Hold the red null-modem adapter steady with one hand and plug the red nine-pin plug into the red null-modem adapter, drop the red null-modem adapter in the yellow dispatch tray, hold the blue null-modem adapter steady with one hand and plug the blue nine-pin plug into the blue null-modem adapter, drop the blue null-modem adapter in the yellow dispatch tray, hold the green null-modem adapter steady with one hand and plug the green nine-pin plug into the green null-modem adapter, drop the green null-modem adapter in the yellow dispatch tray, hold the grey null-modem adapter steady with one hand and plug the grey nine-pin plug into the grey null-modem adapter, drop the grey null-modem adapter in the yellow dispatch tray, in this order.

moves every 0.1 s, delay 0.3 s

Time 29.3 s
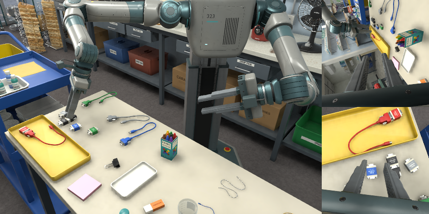C533 R406653473464591481459503591041e404570565 L530613427409534522530594482032e637623476

hold
hold
R502500501500499500500
hold
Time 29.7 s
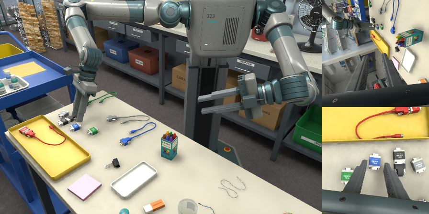C533 R412660475470593477441500581041e404568565 L530613427409534522530594482032e637623476

R501499501
R500500501
R498508499
R496517497500501500500
R497523497
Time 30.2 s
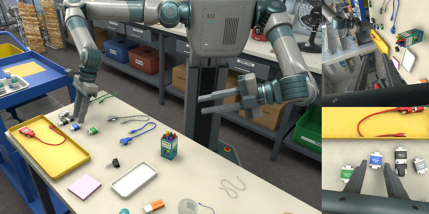C533 R412661475470593477439500579041e404568565 L530613427409534522530594482032e637623476

R498522498
R500515500
R500507501
hold
